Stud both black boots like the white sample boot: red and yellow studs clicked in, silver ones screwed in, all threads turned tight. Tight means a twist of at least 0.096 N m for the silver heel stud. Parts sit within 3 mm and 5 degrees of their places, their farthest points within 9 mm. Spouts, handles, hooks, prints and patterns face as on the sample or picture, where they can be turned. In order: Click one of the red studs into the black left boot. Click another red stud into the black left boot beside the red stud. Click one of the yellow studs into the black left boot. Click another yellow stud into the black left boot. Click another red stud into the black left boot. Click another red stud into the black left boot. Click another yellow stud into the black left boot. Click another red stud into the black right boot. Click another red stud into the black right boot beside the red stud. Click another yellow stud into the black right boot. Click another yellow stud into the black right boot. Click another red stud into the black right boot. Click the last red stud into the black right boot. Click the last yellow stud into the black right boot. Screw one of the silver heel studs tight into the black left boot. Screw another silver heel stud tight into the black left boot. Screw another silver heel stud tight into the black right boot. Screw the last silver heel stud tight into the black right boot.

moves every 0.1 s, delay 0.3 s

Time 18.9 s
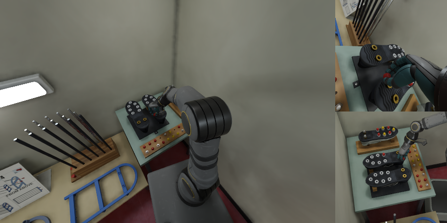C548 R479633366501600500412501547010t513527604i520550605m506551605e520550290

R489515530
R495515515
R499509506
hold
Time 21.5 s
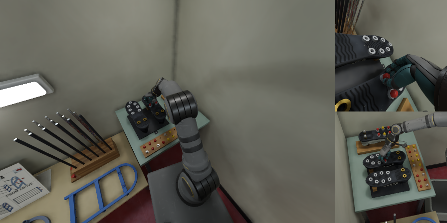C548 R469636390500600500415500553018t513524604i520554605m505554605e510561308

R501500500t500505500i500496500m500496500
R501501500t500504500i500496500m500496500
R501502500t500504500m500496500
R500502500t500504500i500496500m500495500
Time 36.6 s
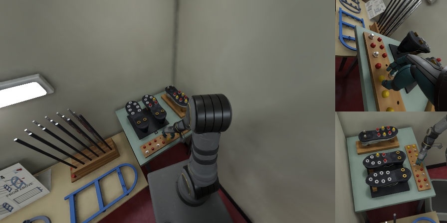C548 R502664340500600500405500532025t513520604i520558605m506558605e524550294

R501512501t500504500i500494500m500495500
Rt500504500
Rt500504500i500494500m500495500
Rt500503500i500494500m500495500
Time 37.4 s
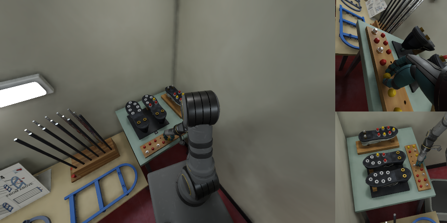C548 R502670340500600500405500532013t513525604i521551606m506551606e521553300

R500500500t501511496i498492497m500494497
Rt501511496
Rt501512496i498492497m499493498
R500498500m499494498
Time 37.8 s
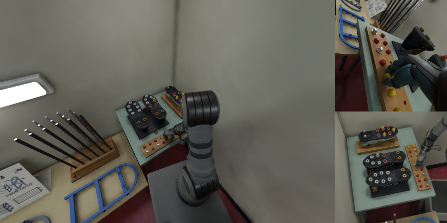C548 R502670340500600500405500532012t513526605i520550606m506551605e521553300

R500491501
R500481501
R499466502500501500500
R498454504500503500500
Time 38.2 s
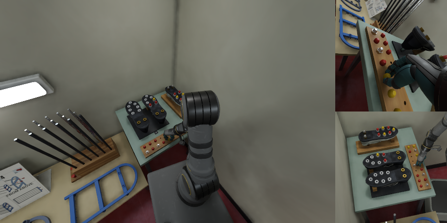C548 R502670340500600500405500532010t513526604i520549605m505549605e521553299

R494446510500504500500
R489444517499504500500
R483448526499504500500
R478453534499505500500
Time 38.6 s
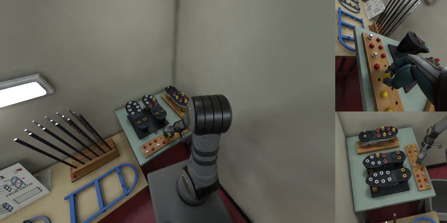C548 R502660340500600500406500533010t513526604i520549605m505549605e524549290

R474460541500505500500
R470466545500505501500
R468473548500504501500
R466479550500504501500
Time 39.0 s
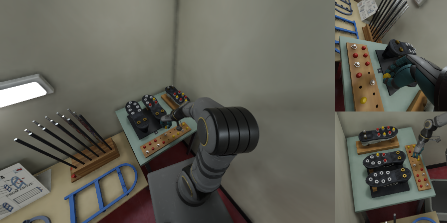C548 R495640350501600500408501539010t513526604i520549605m505549605e527547280

R466486551500504500500
R465491552501505500500
R465496552501505500500
R465498553501505501500
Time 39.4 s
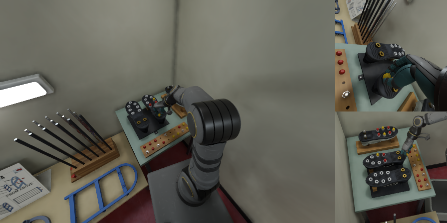C548 R486631364500600499410501543010t513526604i520549605m505549605e523549287

R466501552501504501500
R468504549501504501500
R475512537
R484517525
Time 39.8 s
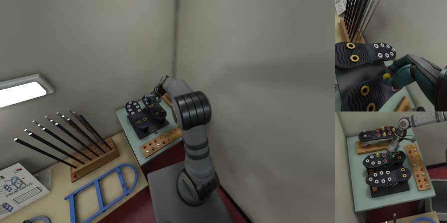C548 R472629384501600499412501548010t513526604i520549605m505549605e512558304

R493515512
R499508505500501500500
hold
hold
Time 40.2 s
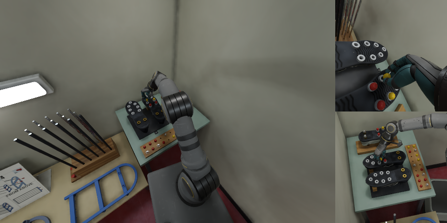C548 R463633396500600500414501551010t513526604i520549605m505549605e507566313

hold
R501500501
hold
R500503501t500512496i499493498m500495498
R500507501
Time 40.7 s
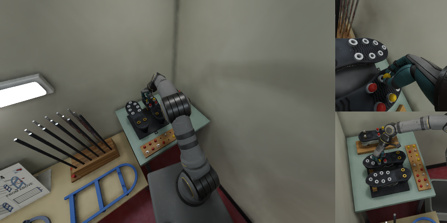C548 R463634397500600500414501551010t513526604i520549605m505549605e507566313

R500510501e496503501
R501510500e497503501
R501507500e497502500
R500504500
hold
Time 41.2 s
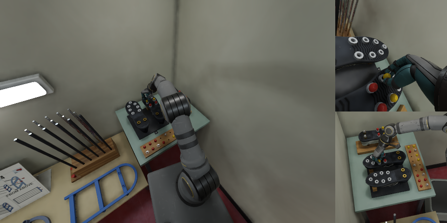C548 R463637397500600499414501551010t512527604i520549606m505549605e506567314

hold
R501500500
hold
Rt501506499i499496499m500497499
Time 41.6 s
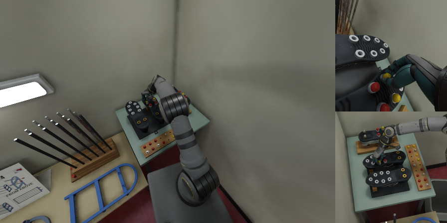C548 R463638397500600500414501551010t512527604i521549606m505549605e506568314

Rt500499500i500499500m500499500
Ri500501500m500501500
Rt500499500i500502500m500502500
R501499500t500499500i500503500m500503500
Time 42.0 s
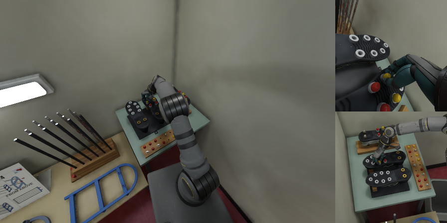C548 R463638397500600500414501551011t512526604i521549606m505550605e506568314

R501496500t500498500i500503500m500503500
R501492500t500496500i500504500m500504500
R500489500t500498500i500505500m500504500
R500491500t501505500i499492499m500495500
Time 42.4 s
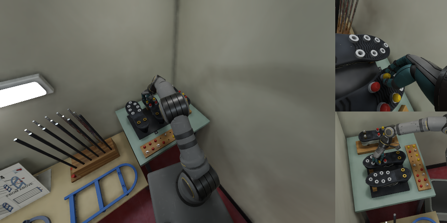C548 R463638397500600500414501551015t512525604i521552606m505552605e506568314

Ri499492499m500495500
R501499500m500494499
R501501500t501504500i500494499m500494499
Rt500504500i500495500m500495500
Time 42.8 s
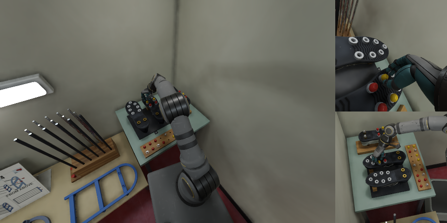C548 R463635397500600500414501551015t512524604i521552606m505553606e506567313

R501502500m500496500
R501503500t500504500i500497500m500501500
R501507500t500504500
R501510500t501504499i499498499m500497499
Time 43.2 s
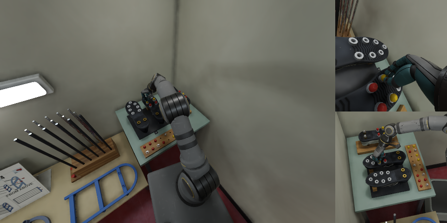C548 R463635397500600500414501551003t513530604i520544605m505547605e506567313

R501513500500500500500t501505498i498497499m500495499
R501515500
R501516500t501506498
R501516500
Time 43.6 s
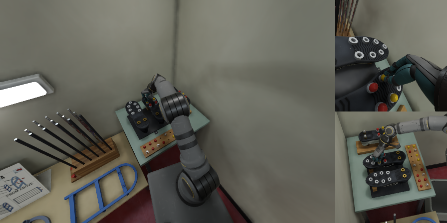C548 R463636397500600500414500551002t512531605i520543605m505548605e506567314

hold
hold
R502507500t501505498i500498499m500497499
R502498500t501500499i500505500m500503500
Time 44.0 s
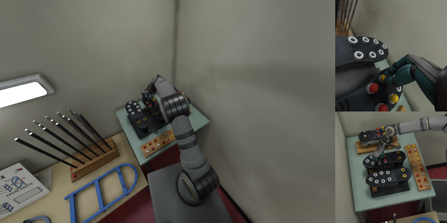C548 R462636398499600501414499551002t512530604i520543606m505547605e506567314

R505488498t501493500i501512500m500508500
R510479495499501500500t500498501i500506500m500503500
R524478487t500493501i500510500m500506500
R539487479500502500500t500494500i500508500m500506500
R551498472500503500500t500494500i500507500
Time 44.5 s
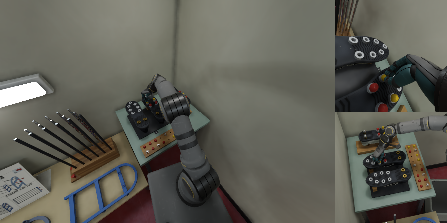C548 R464634397500600500414500551010t513528604i520549605m505551605e507565312

R555505469500503500500i500503500
R556510468499503500500
R556513469499503499500
R556514469499503499500
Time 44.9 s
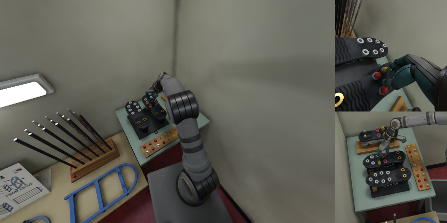C548 R477630389500600500416500554023t513522604i520558605m505557605e515557304

R556514470500503500500
R556515470500503500500
R554519470499503500500
R549528472499503499500
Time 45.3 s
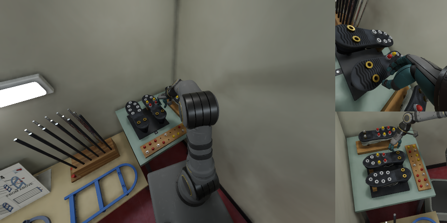C548 R496635379500600500418500557025t513521605i520558605m505558605e522551296

R543537476499503500500
R531548483499503500500
R520553490499503500500e499513530
R510550495500502499500e497515532
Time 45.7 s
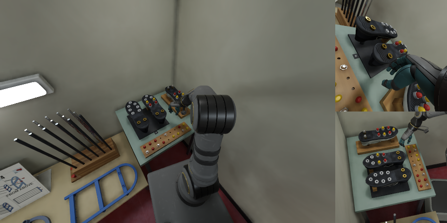C548 R514642368500600500420500560025t513521605i520558605m505558605e527550293

R505540498
R502524500500501499500
R500511500
hold
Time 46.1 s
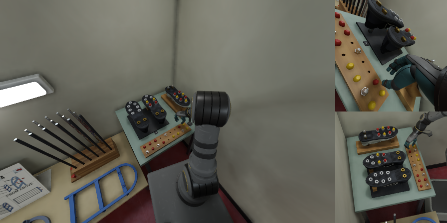C548 R521659365500600500422500562025t513521605i520558605m505558605e527554303

hold
hold
R500507500
R501513500
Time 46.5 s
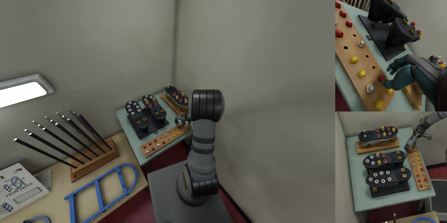C548 R521664364500600500422500563025t513521605i520558605m505558605e526556305

R501518500
R501517501t500504500i500497500m500498500
R500512501t500506500i500494500m500496500
Rt500506500m500496500
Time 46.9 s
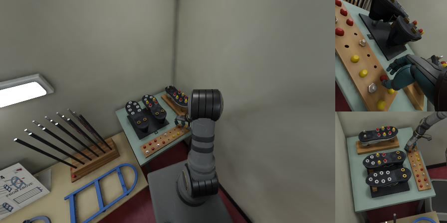C548 R522667364500600500422500563025t513521605i520558605m505558605e527557307

Rt500505500i500494500m500496500
Rt500505500i500494500m500496500
Rt500501500i500498500m500496500
Rt500499499i500500499m500495500
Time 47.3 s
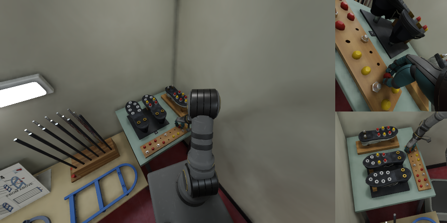C548 R522670365500600500422500563014t513526605i520552606m505554605e527559310

Rt501504499i499496499m501500500
Rt501510498i499494499m500499499
Rt501512497i499493498m500498498
Ri499494498
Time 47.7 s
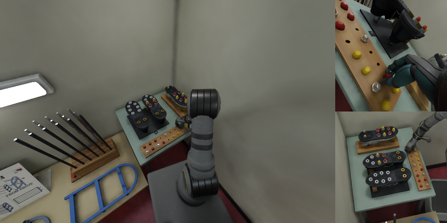C548 R522670365500600500422500563012t512526605i520551605m505551606e527559310

Ri499493498m500496498
R500498500
R500491500i498493498
R500481500
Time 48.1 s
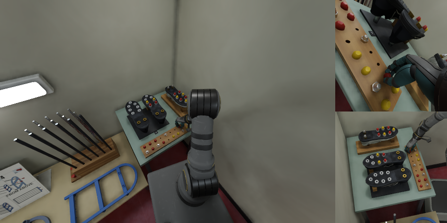C548 R522670365500600500422500563010t512528605i521550606m505552605e527559310

R499466502
R496455504500499500500
R489448510
R482447517500498500500
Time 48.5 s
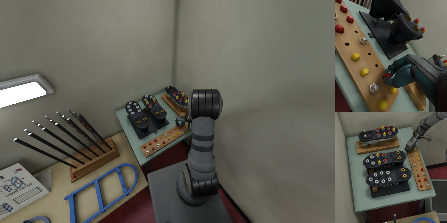C548 R521665365500600500422500563010t512528605i520550606m505552605e527556306

R473452525
R466459531
R460467535500499501500
R458472538500499501500
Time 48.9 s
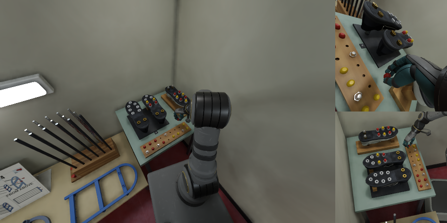C548 R516647370500600500421500561010t512528605i520550606m505552605e526551296

R457475540
R456477540500499500500
R455480541t503511497
R454484541501498500500t503513496i499492497m500495498
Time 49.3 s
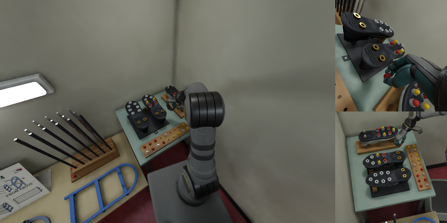C548 R504637380500600500420500561010t512528605i520550606m505552605e523552298

R454489542e476527530
R454493542i498492497
R455497541500499501500m499495498
R457502539
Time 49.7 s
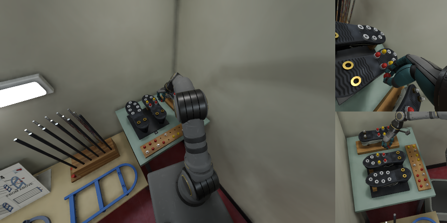C548 R486630396501600500419501559010t512528605i521550606m506551605e514560309

R468511530501499501500
R479517520
R491515510
hold
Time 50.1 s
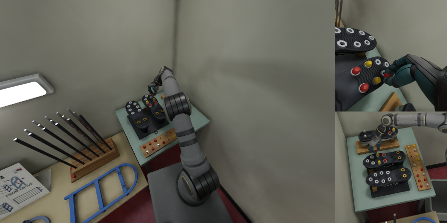C548 R471630409500600499418501558010t512528605i520550606m505551605e508574320

hold
hold
hold
hold
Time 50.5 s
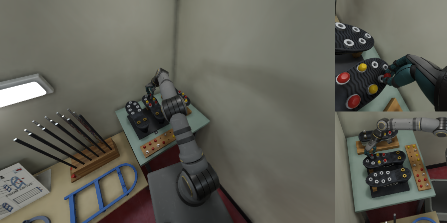C548 R468634412500600500418500558010t512528605i520550606m505551605e507578323

hold
R502500499
hold
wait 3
R500504500
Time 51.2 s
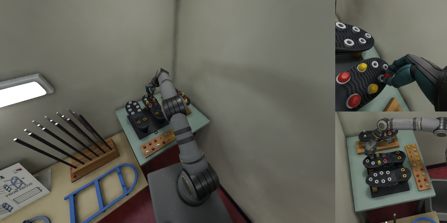C548 R469634412500600500418500558010t512528605i520550606m505551605e507577323

R500508500
R500511500
R500509501
hold
R501502500
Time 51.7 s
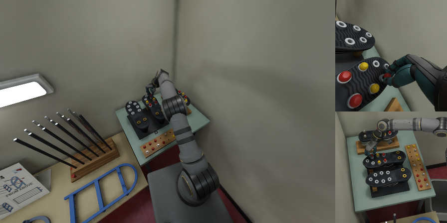C548 R468636411500600500418500558010t512528605i520550606m505551605e507578323

hold
hold
hold
Rt501507498i499496499m500498499
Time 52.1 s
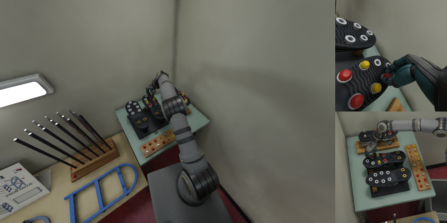C548 R468638412500600500418500558010t512528605i520550606m505551605e507578323

R500500500500499500500t500499500i500499500m500499500
Ri500501500m500501500
R500499500500500500500t500498500i500502500m500502500
R501497500t500498500i500503500m500503500
R500494501t500498500i500503500m500503500
R500491501t500496500i500505499m500504500
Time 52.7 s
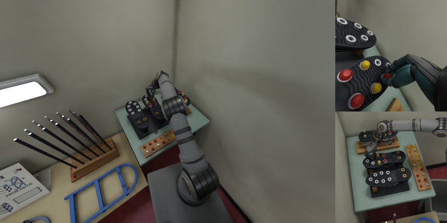C548 R468638412500600500418500557013t512526605i520552606m505552605e507578323

R500489500t501505499i500494499m501498500
R501492500t501507500m501496501
R501497500t501506500i500494500
Rt500504500i499494500m500495500
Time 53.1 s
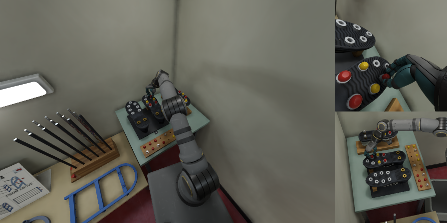C548 R468635412500600500418500558019t512524605i520554605m505555605e507578323

R500502500t500505500i500495500m500494500
R500502500i500494500m500494500
R500502500t500505500m500494500
R501505500t500504499i499497499m499497499
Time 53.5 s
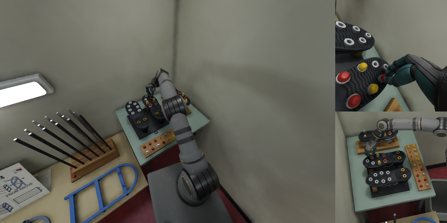C548 R468635412500600500418500558004t513531605i520546606m506549606e507578323

R501509500t500507497i499497498m499497497
R501513500
R501515500i499498499
R501516500t501506498
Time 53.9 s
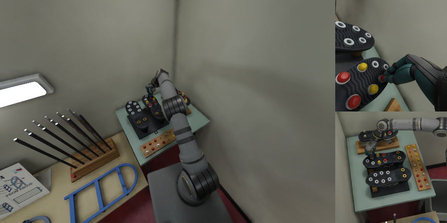C548 R468635412500600501418499558000t513533605i520542605m505547606e507578323

R501517500m500496499
hold
hold
R501508501
